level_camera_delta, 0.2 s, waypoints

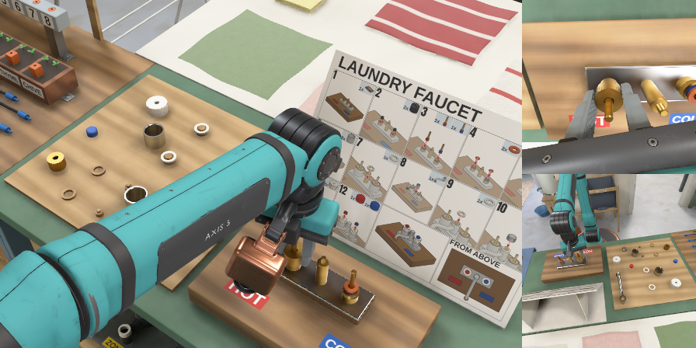R 53 781 580, 0 100 0, 92 0 -40, 31. Camera 873, 0 72 69, 100 0 0

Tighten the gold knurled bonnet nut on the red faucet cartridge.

R500500500500500500489
